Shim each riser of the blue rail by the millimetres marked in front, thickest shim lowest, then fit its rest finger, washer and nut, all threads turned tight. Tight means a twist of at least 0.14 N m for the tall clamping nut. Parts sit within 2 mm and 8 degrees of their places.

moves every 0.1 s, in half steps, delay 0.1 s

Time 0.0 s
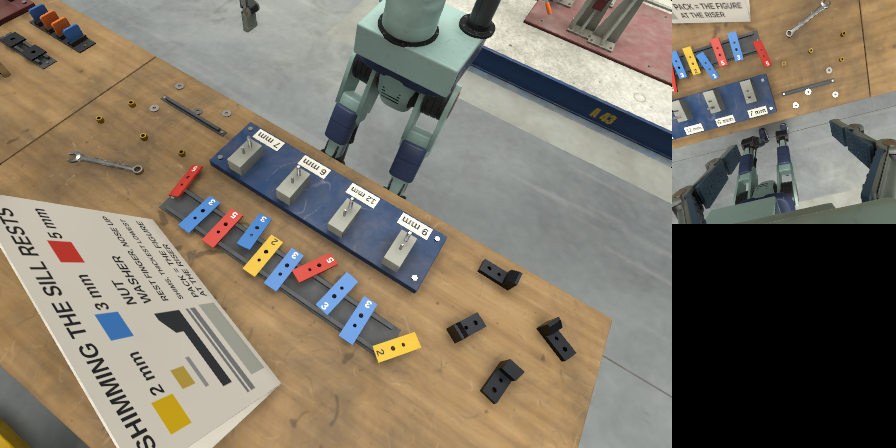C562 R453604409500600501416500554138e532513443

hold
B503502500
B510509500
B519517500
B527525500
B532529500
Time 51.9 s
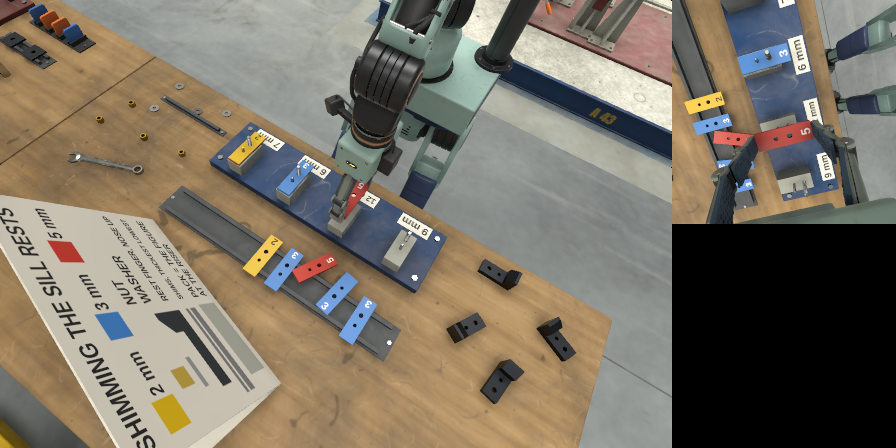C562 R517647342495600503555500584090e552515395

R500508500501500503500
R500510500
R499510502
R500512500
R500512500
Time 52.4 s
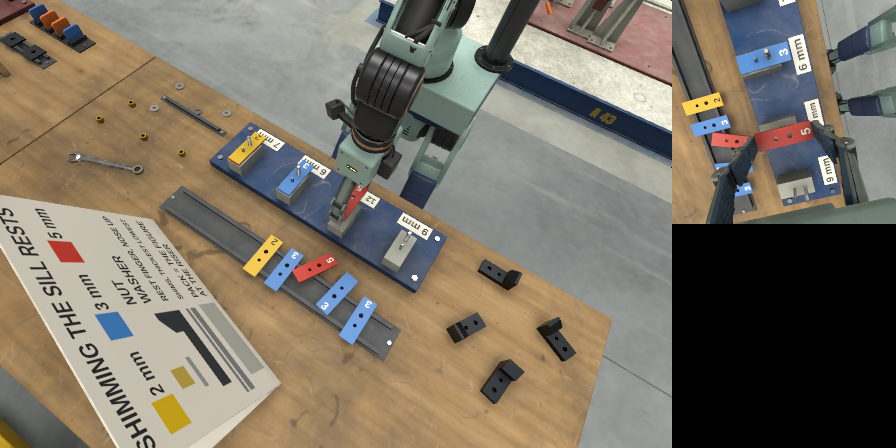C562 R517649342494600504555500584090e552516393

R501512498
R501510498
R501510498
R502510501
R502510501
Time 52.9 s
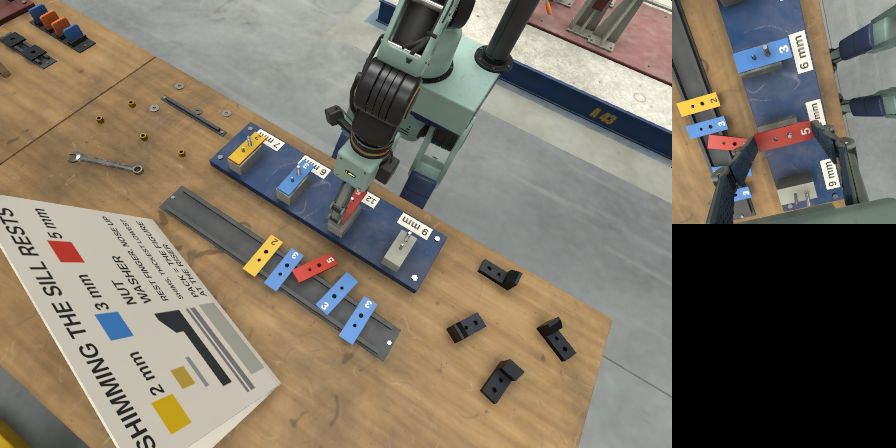C562 R517652342494600504555500584090e552517391

R500510500
R501512498
R501512498
R500510500
R500510500
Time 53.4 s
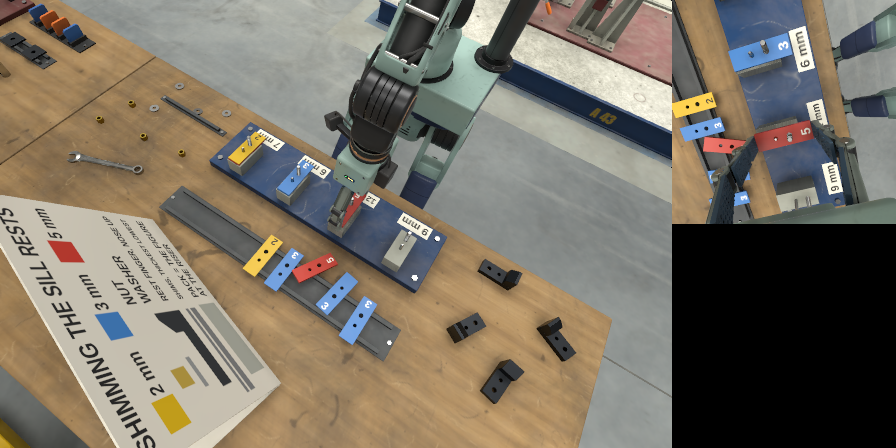C562 R517656342494600504555500584090e551518389

R500512500
R500512500
R500510500
R500506500
hold
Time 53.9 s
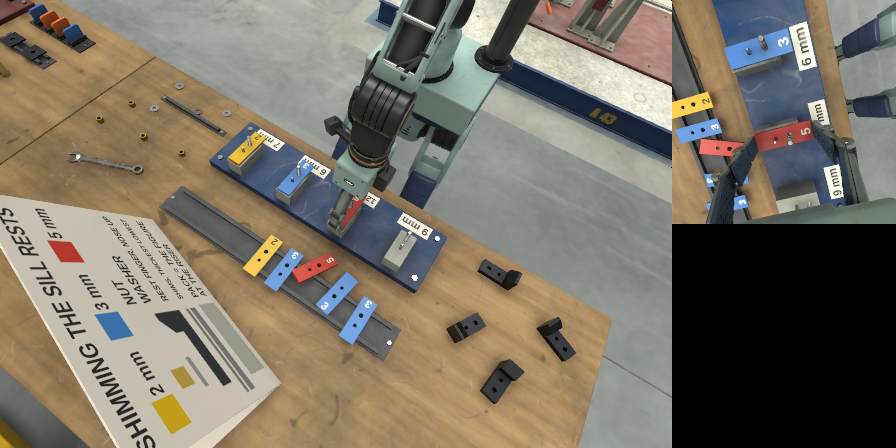C562 R517658342494600503555501584090e551519387

R500500500500500500500
hold
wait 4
R500500500502500501511
R500500500503500499500
hold
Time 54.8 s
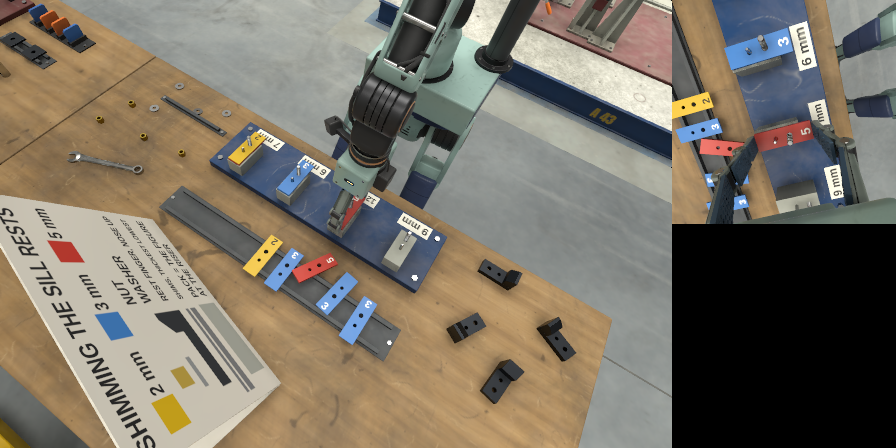C562 R517658342494600504555500584095e551519387

hold
hold
R502490501
R502474501500500500460
R500450496500494500460
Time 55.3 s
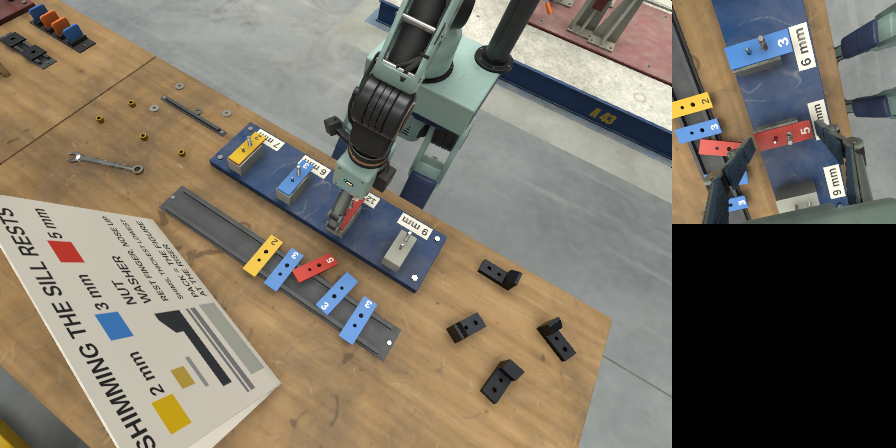C562 R517656342495600504555499584101e551518389

R494432489497486501460
R487440475496472500460
R478466460495452502462
R471496446494438504500
R470520444496430505500
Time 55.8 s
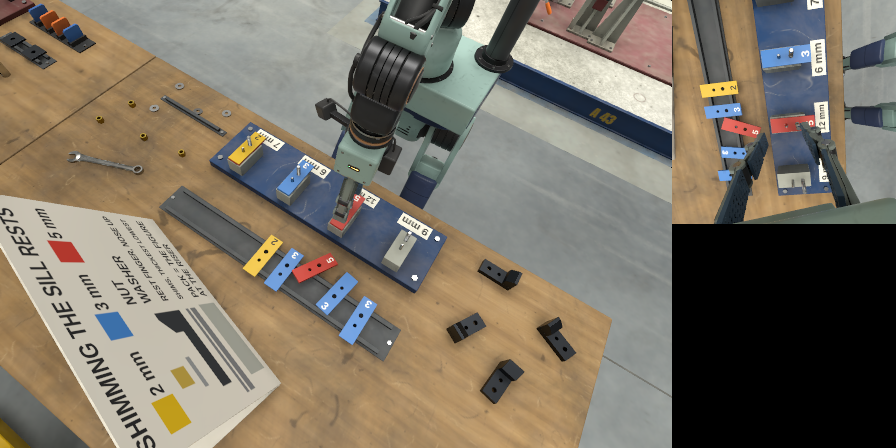C562 R513644334493600498523504597041e550516394

R471534444495428507500
R472540447492428508500
R473542452492430509500
R477546458493438510500
R482542466494452508500
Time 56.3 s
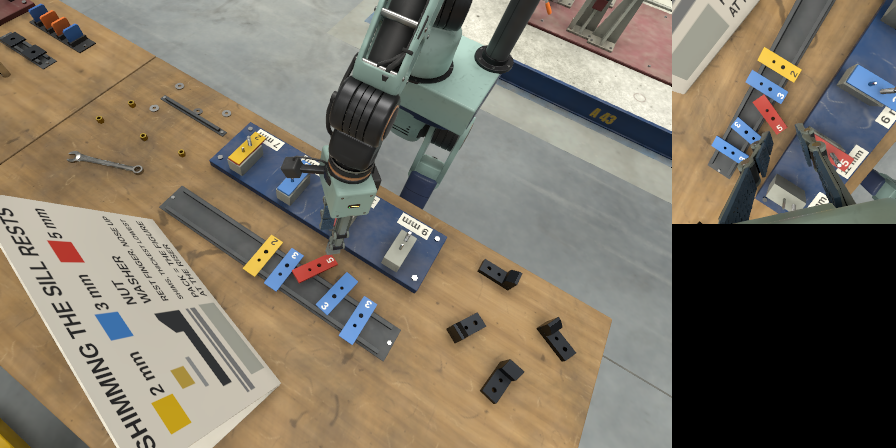C562 R506654321491599489464507593042e541522383

R489532480495472507500
R495518491497486503500
hold
hold
R500500500499500502500
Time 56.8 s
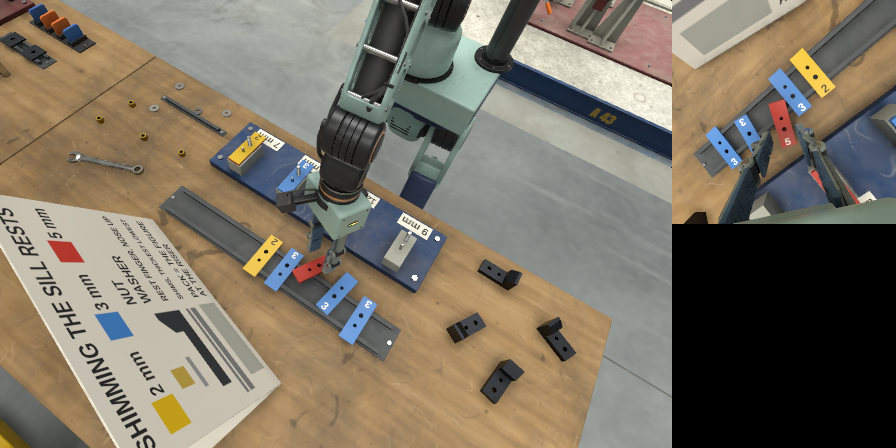C562 R505660318491598485447508584042e538524381

hold
hold
hold
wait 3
R500504500
R498508499
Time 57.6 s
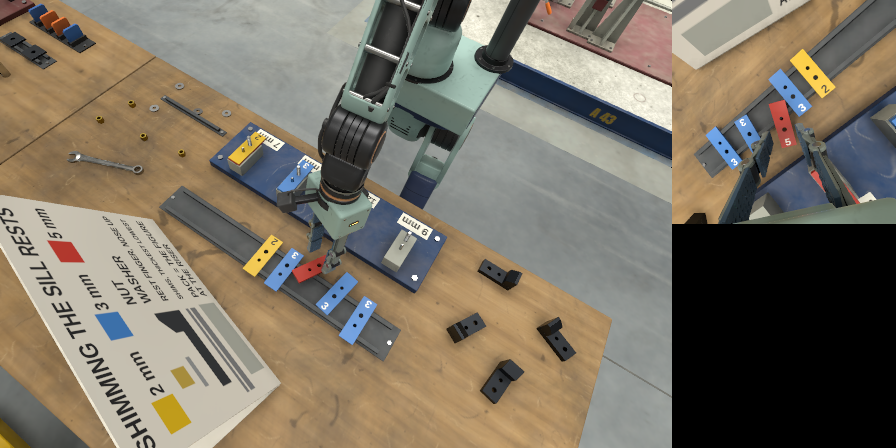C562 R505660318490598484447508584042e539525381

R498510499
R499510497
R499510497
R498510499
R498510499
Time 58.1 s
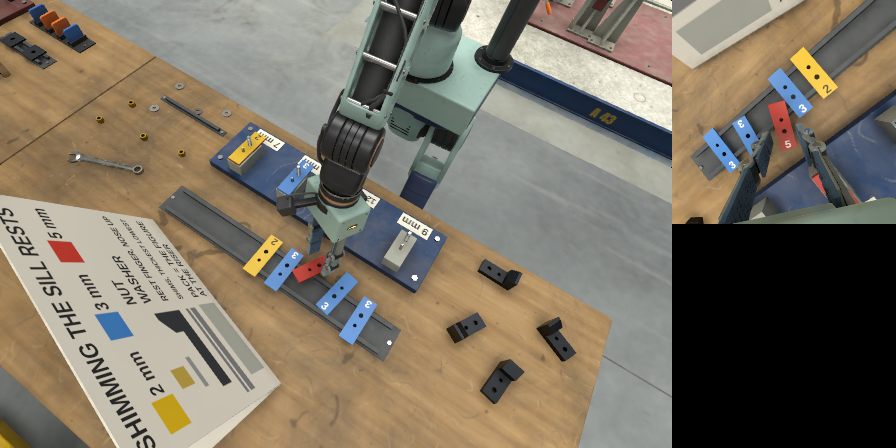C562 R504663317490598485447508584042e538526379

R498510499
R499510497
R499510497
R499510497
R498510499
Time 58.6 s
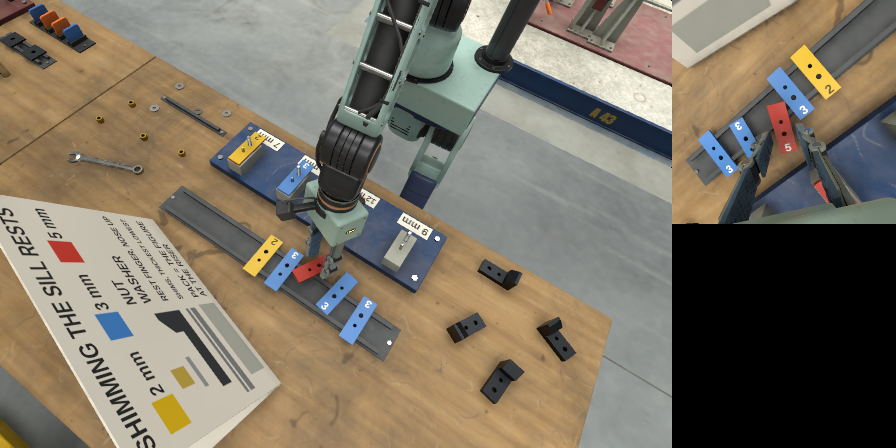C562 R504665317490598484447508584042e537528377

R498510499
R498508499
hold
R500502500
R500502500503500499482
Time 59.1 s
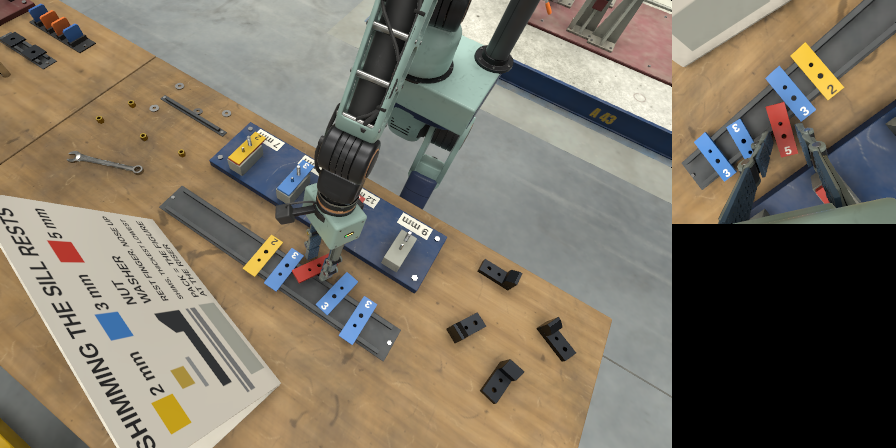C562 R504667317490598484447508584042e536528376

hold
R500502500500500500500
hold
hold
hold
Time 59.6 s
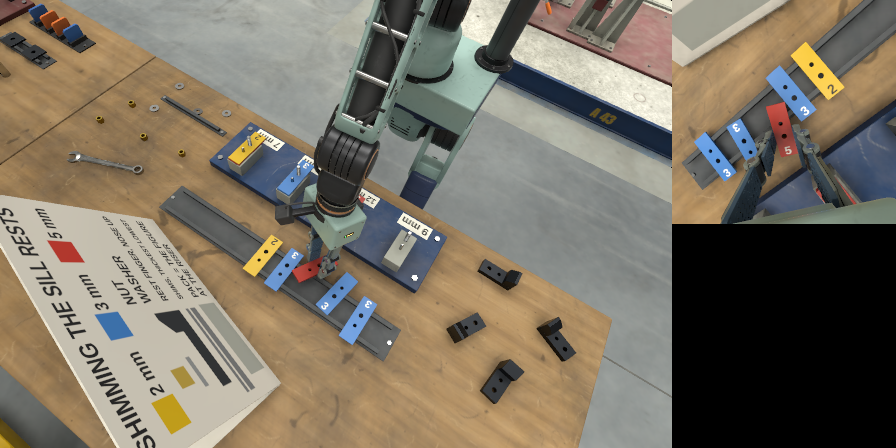C562 R504667316490598485447508584029e536529376

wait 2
R499492502
R501478503
R506450507502494501500
R511424515507486499500
R518410534510478498500
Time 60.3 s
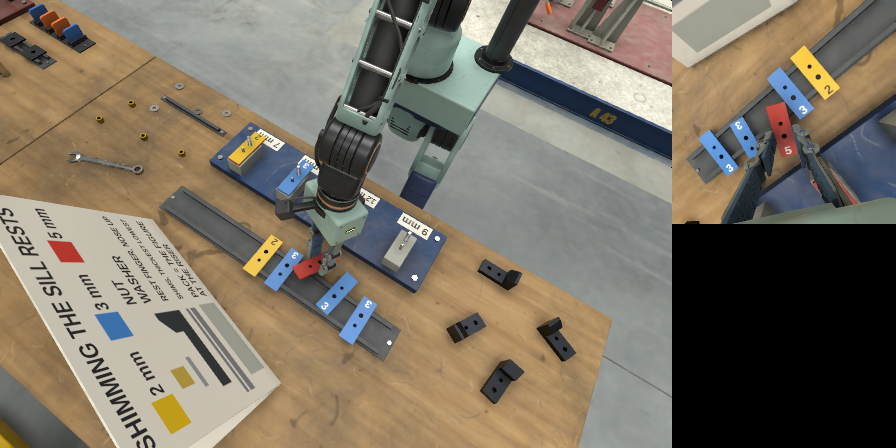C562 R504660318491599486444507583029e539524382

R526412552513470495500
R539432573516464494500
R546454587518464494500
R547484585516468494500
R539506573511474494500
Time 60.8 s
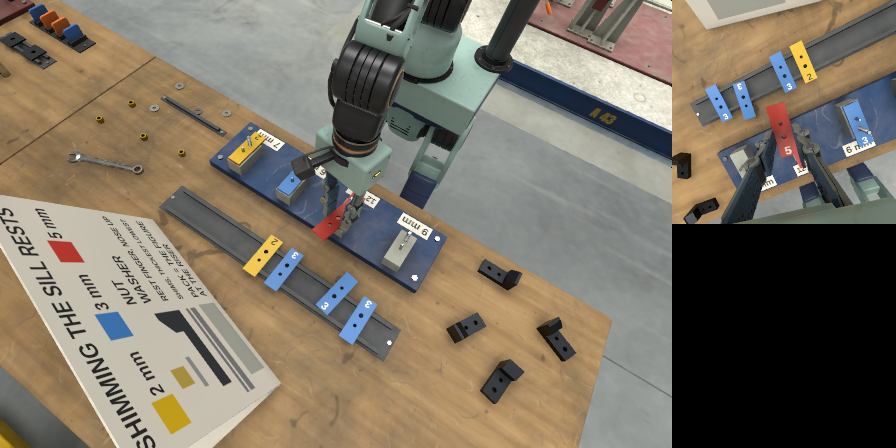C562 R513642335497600496423500564029e544514400

R525518548509482495500
R512518523505490498500
R504512506
R501504503
hold
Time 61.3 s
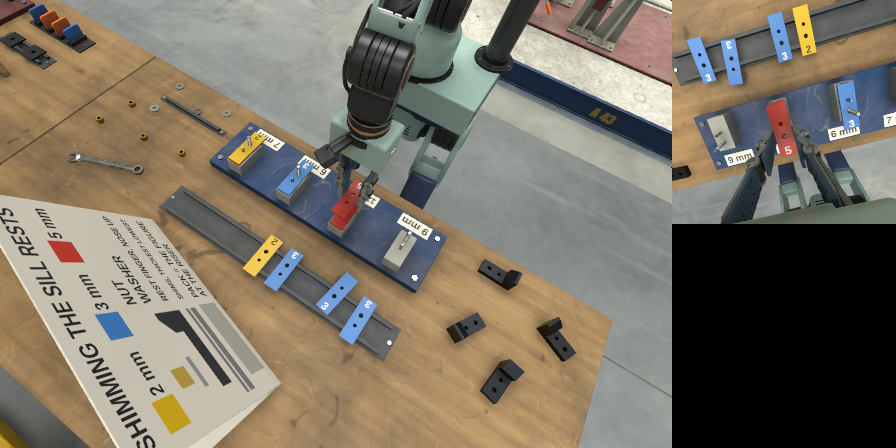C562 R518645344500600501416500554029e545514402

hold
hold
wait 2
R501500498
R501504498501500498500
R498508499
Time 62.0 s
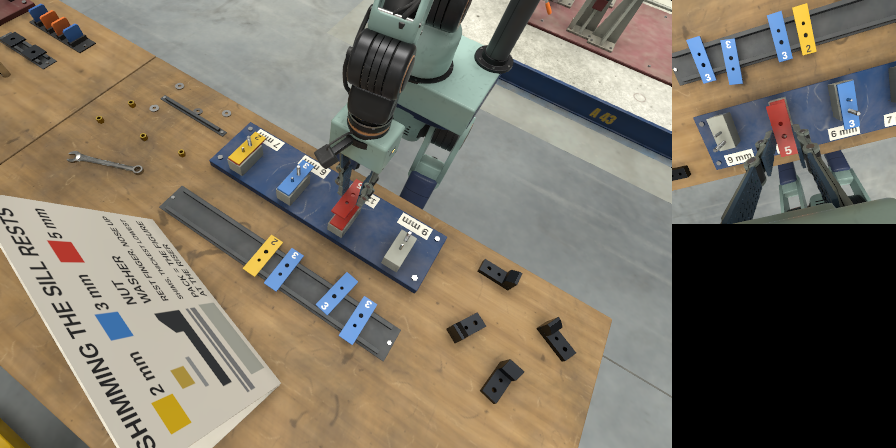C562 R518645344500600501416500554029e544514401

R498510499
R500510500
R500510500
R500510500
R500510500
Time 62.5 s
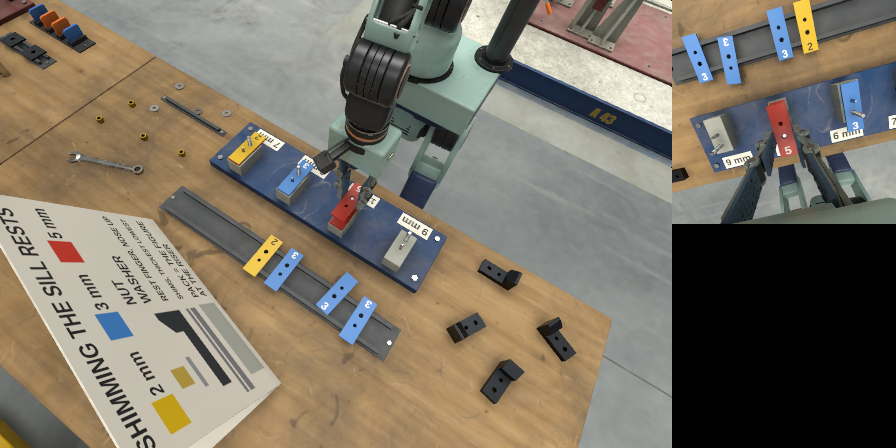C562 R518648344501600501416500554029e543515399

R500510500
R500510500
R500510500
R500508500
R500508500
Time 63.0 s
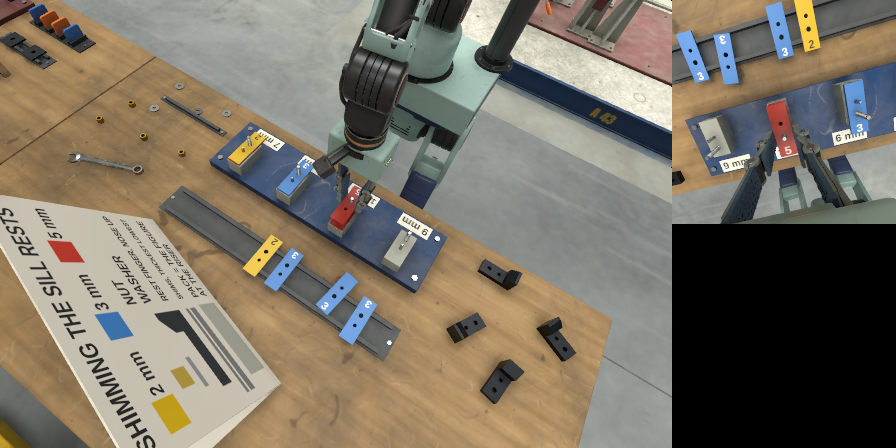C562 R518651344501600501416500554029e542516397

R500510500
R500510500
R500510500
R500510500
R500510500
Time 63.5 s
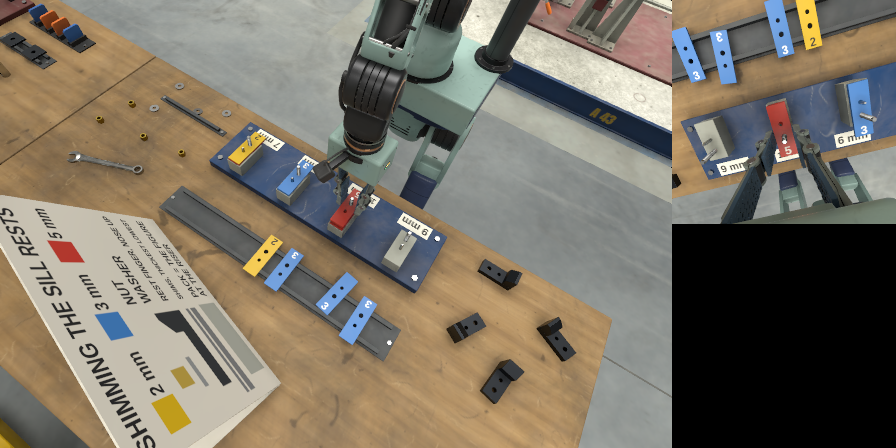C562 R518654344501600501416500554029e541517395

R500508500
R500508500
R500506500
R500504500
hold
R500500500
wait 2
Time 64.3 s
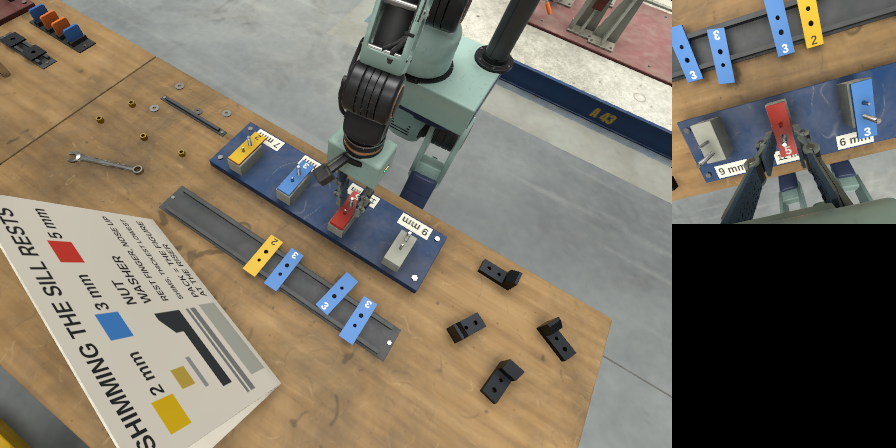C562 R518655344501600501416500554029e541517394

hold
hold
hold
R500500500500500500512
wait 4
R500490500
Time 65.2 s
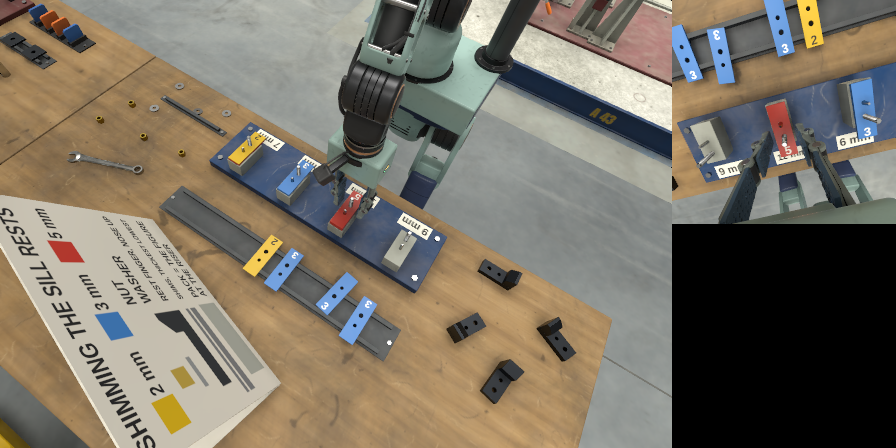C562 R518655344501600501416500554042e541517394

R500476500
R491458496
R479446489
R456456477
R433482463
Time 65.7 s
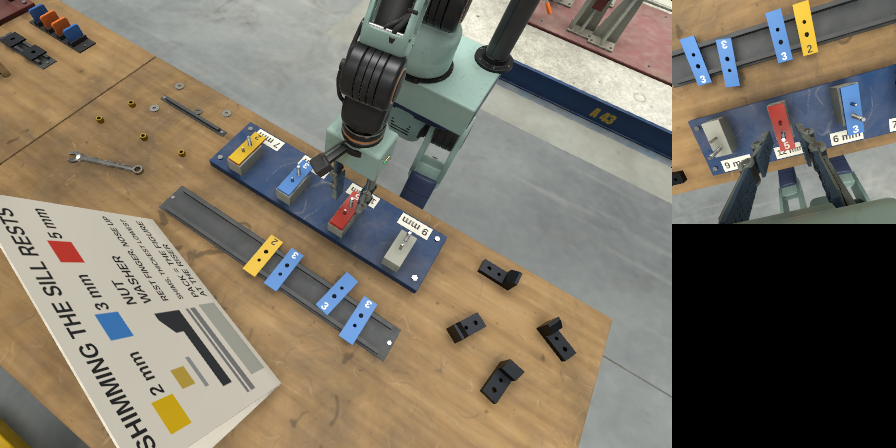C562 R515646342501600501416500554042e542515399

R415512453
R411534449
R407544448
R407550448
R412550452
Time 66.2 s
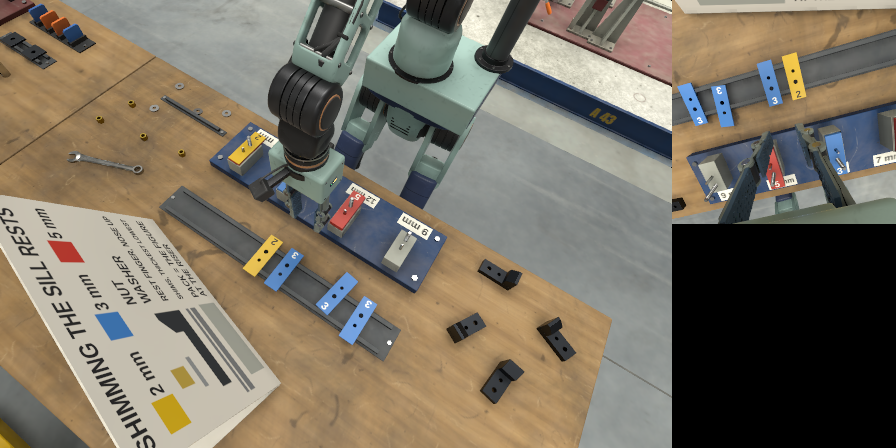C562 R492652329502600502416500554042e527527383

R418548457
R440536466497500503500
R461526479
R482512490
hold
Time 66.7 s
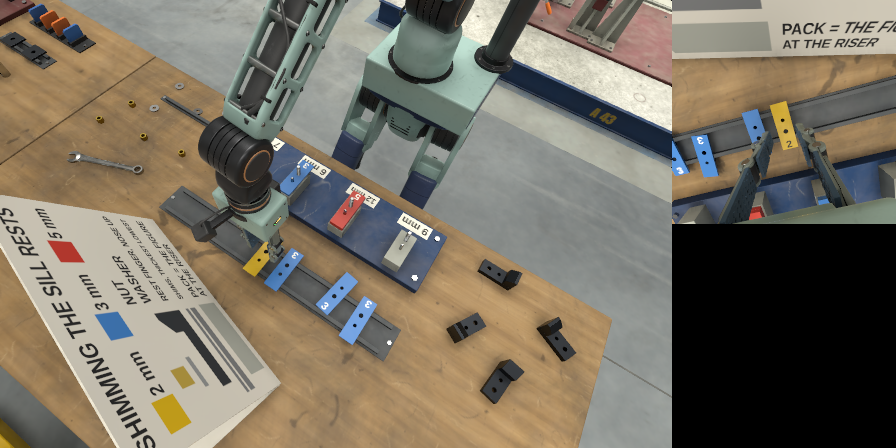C562 R476662321501600501416500554042e517538375

R499500497
hold
hold
hold
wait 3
R502504501
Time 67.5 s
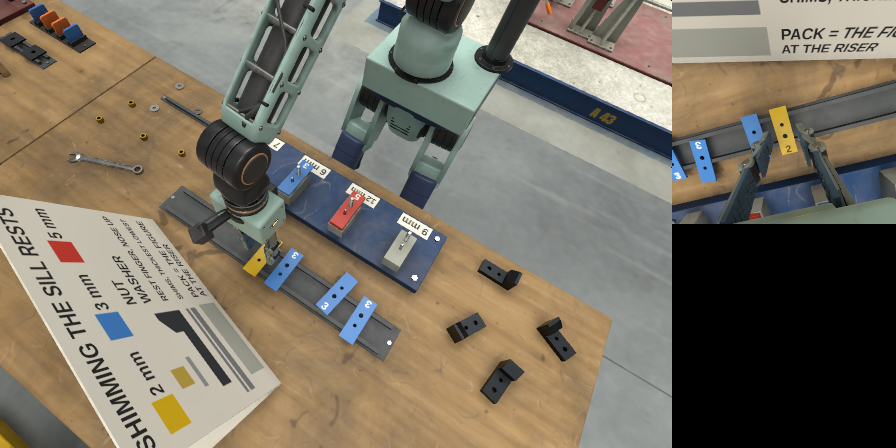C562 R475662320501600501416500554042e518537375

R502508501
R500510500
R499510502
R499510502
R502510501
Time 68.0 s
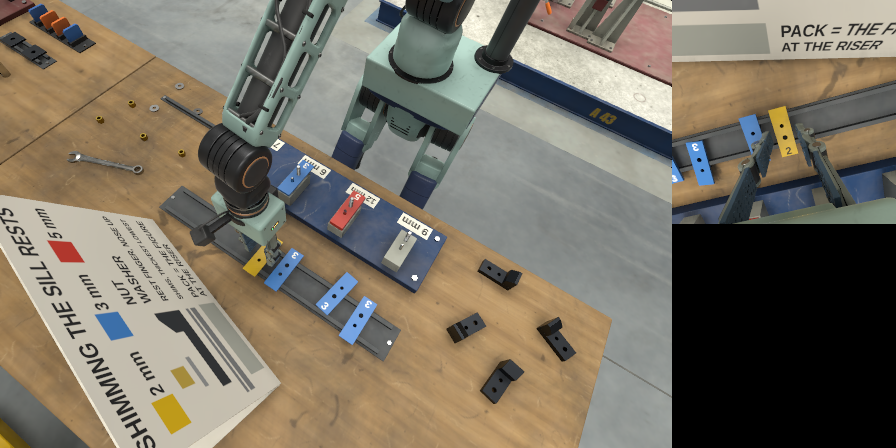C562 R475664321501600501416500554042e517538375

R500510500
R500508500
R500508500
R500506500
R500504500
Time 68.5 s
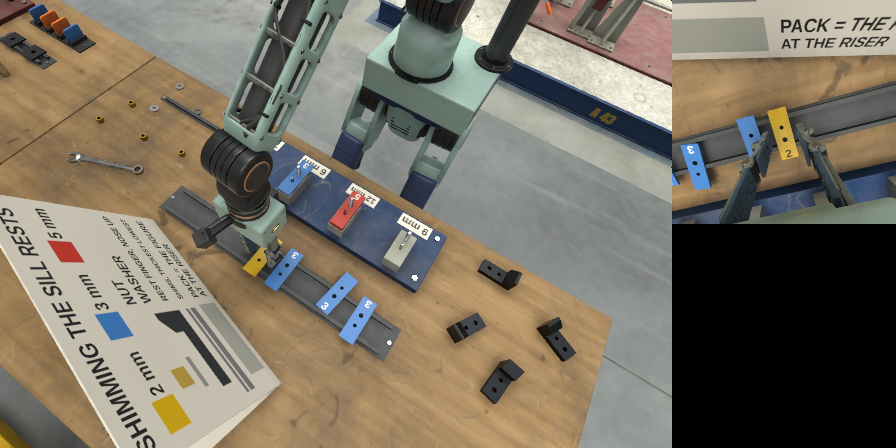C562 R475667321501600501416500554042e516539374

hold
R500500500500500500483
hold
hold
hold
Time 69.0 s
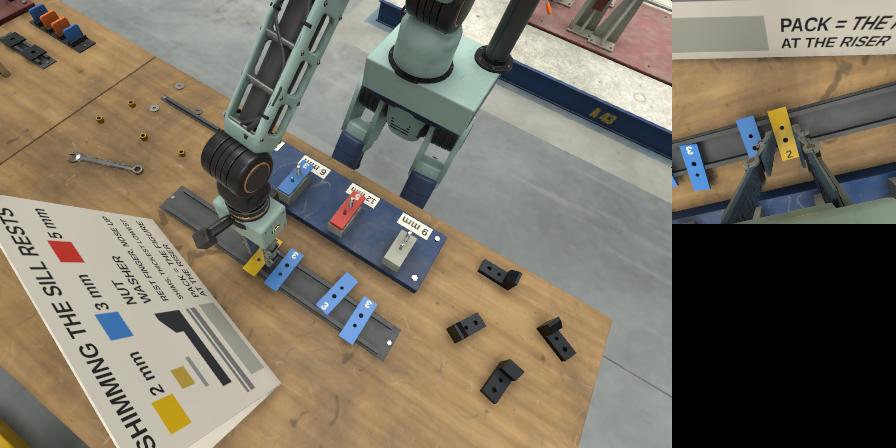C562 R475667321501600501416500554030e516540374

hold
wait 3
R500492500
R504482502
R516464509
R533452518
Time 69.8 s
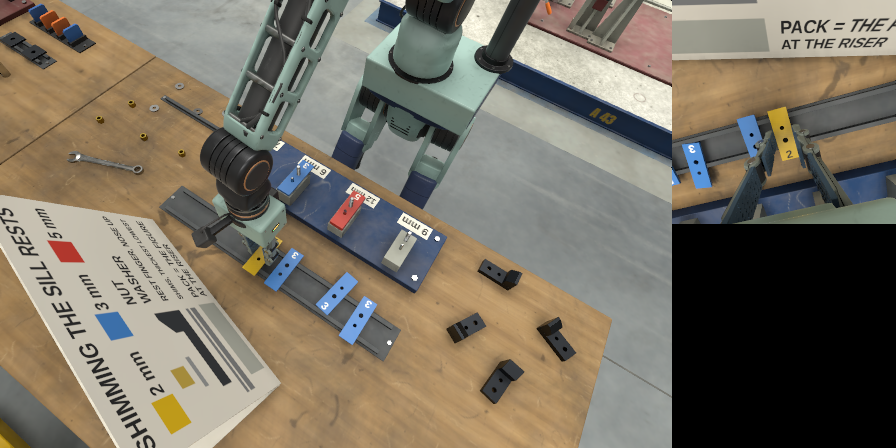C562 R476664321501600501416500554029e518537376

R556444528
R575444538
R587446546
R592448550
R594456550
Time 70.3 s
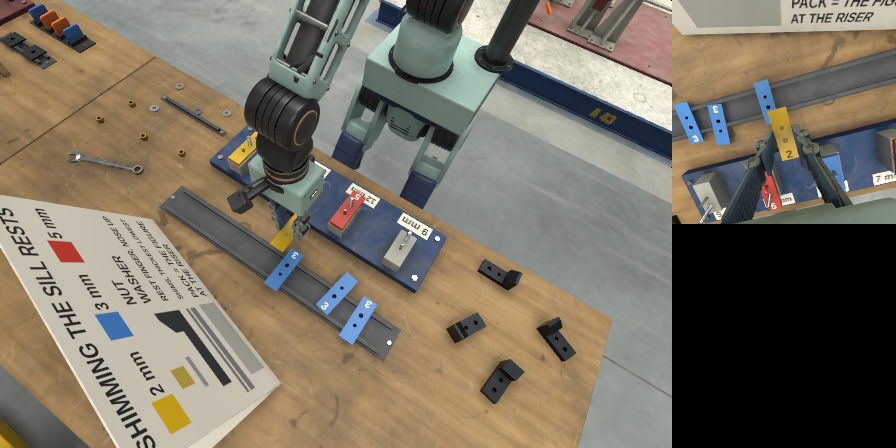C562 R494649330500600500416500554029e533521389

R593466548
R584484542
R568502535503500499500
R543514522
R521516511
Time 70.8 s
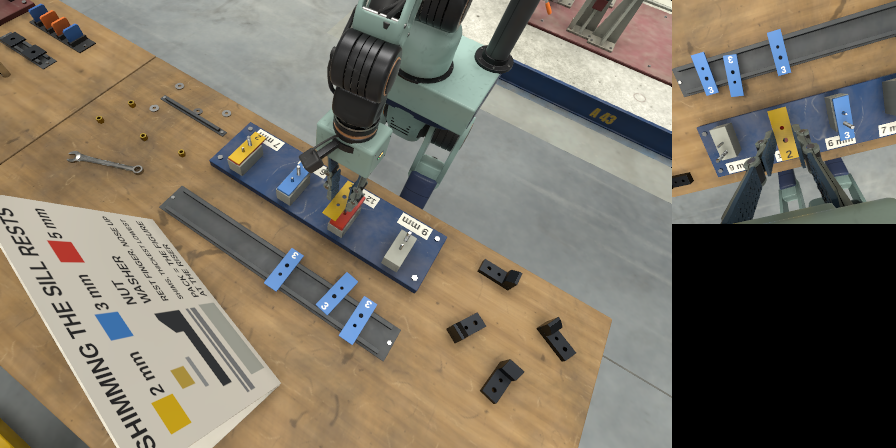C562 R515644342500600501416499554029e544514400

R507510503
hold
hold
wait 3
R500502500
R500506500
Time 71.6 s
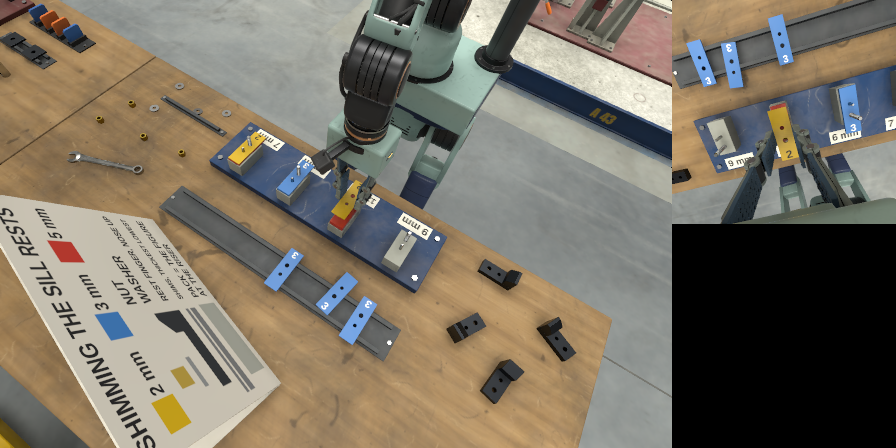C562 R517646342500600501416500554029e544515400

R500510500
R500510500
R500510500
R500510500
R500512500
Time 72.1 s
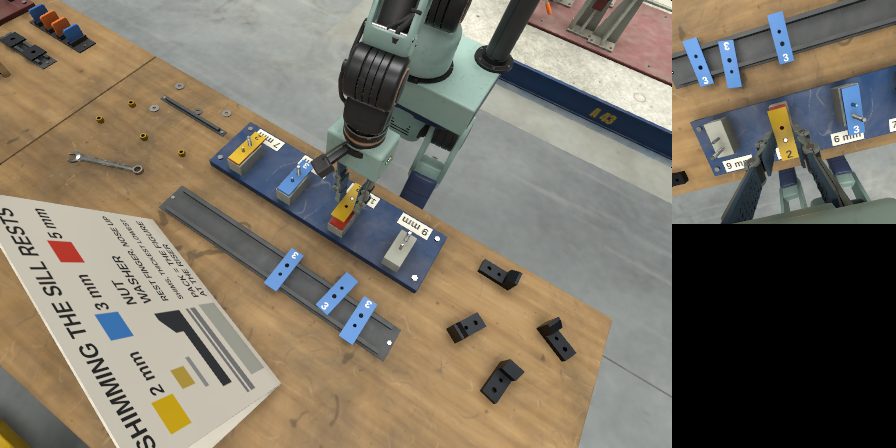C562 R517649342500600501416500554029e543515398

R500512500
R500510500
R500510500
R500512500
R500512500
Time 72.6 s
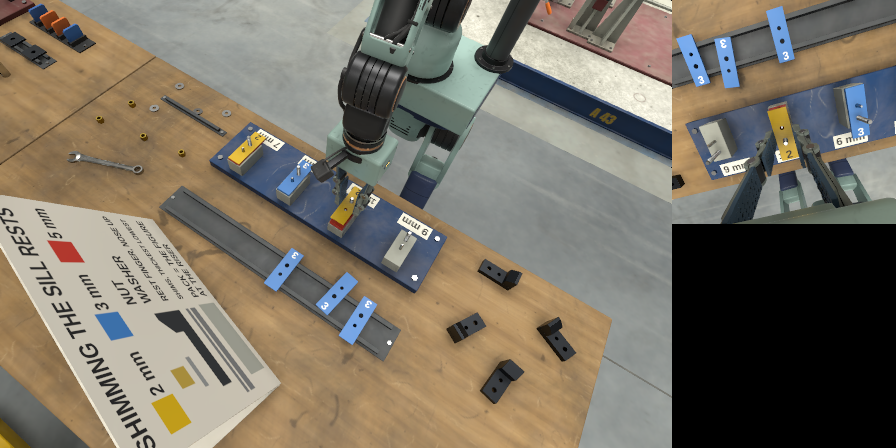C562 R517652342500600501416500554029e542516396

R500510500
R500510500
R500510500
R500510500
R500508500
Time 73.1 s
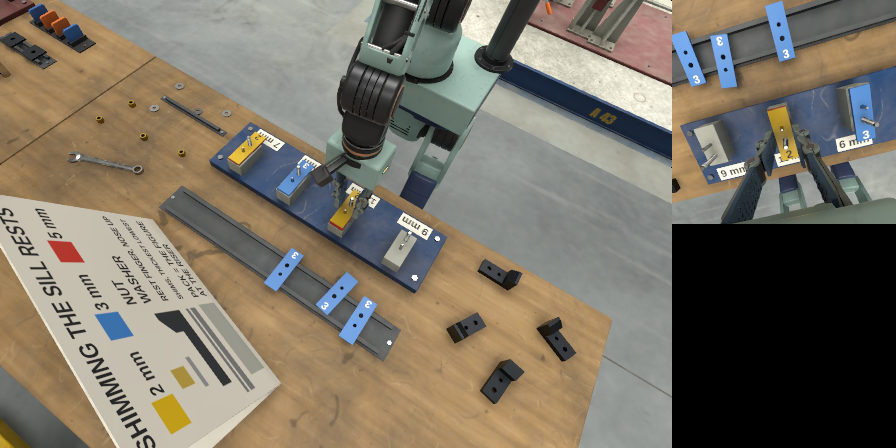C562 R517654342500600501416499554029e541517394

R500500500
hold
hold
hold
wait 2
R500500500500500500512
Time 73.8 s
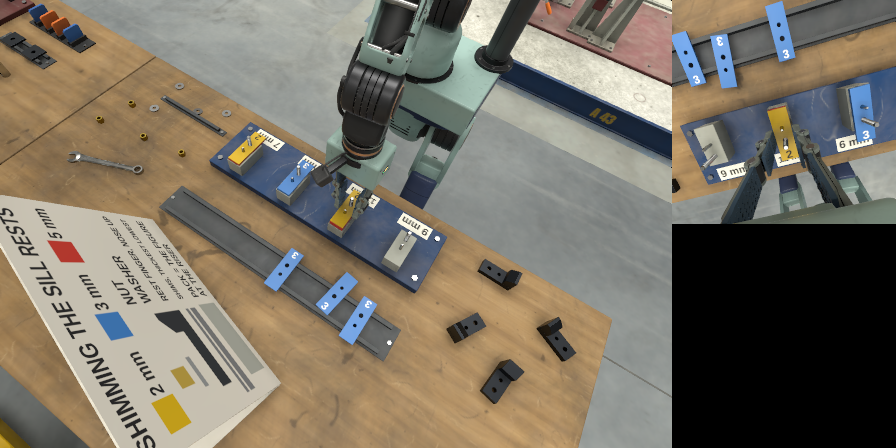C562 R517654342500600501416500554029e541517394

hold
hold
hold
hold
R500490500
R500474500
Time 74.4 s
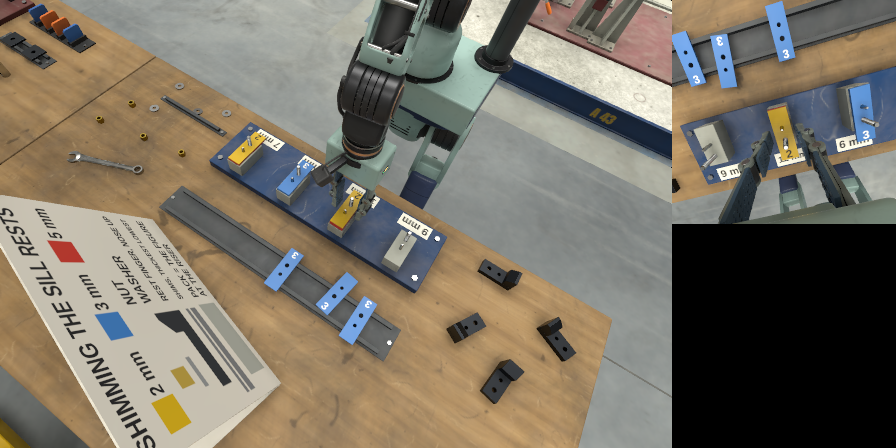C562 R517654342500600501416499554041e541517395

R489456491
R473448476
R453470456
R435502438
R423532426
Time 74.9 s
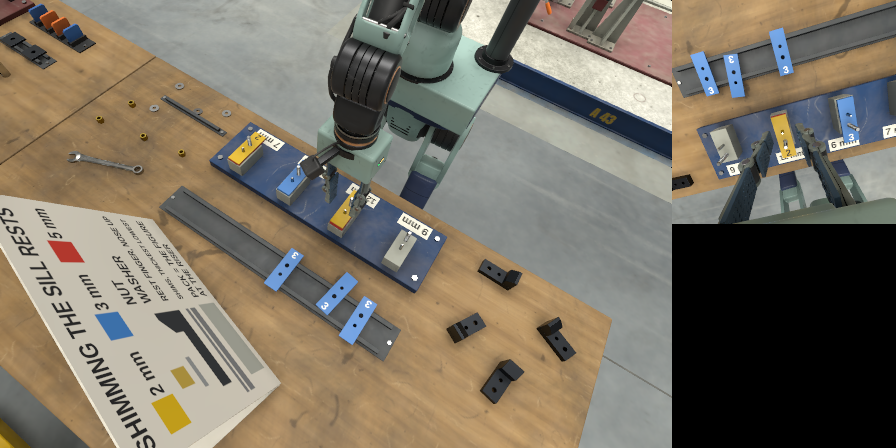C562 R510645336500600501416499554041e539518393

R420550423
R423558426
R427558430
R445546446
R464532467
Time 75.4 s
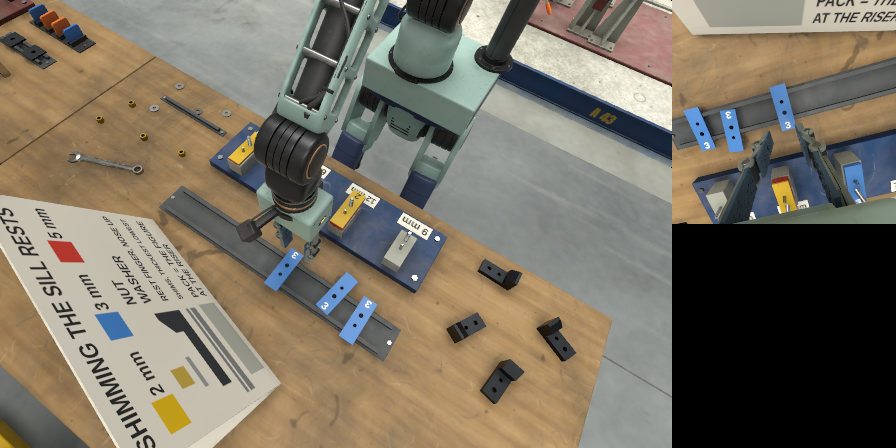C562 R489659316501600502416500554041e524535374

R483516484
R496506494497500501500
R501500498
hold
hold
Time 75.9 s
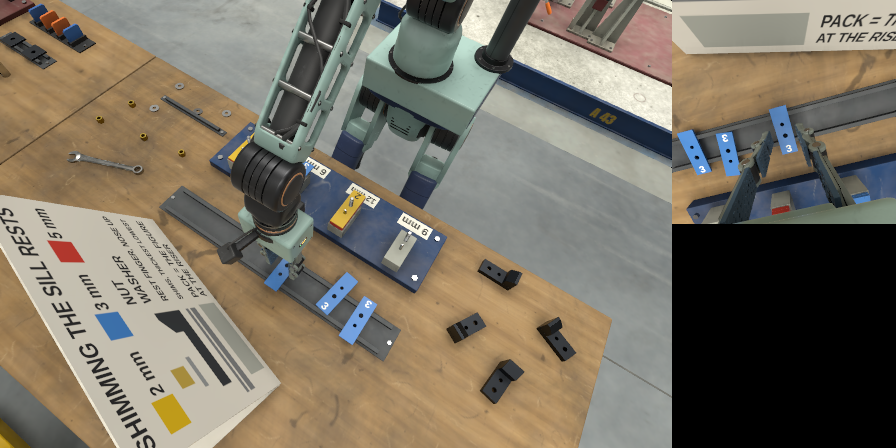C562 R486662313500600501416500554041e523537372

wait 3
R500502500
R500504500
R500508500
R500510500
R500510500
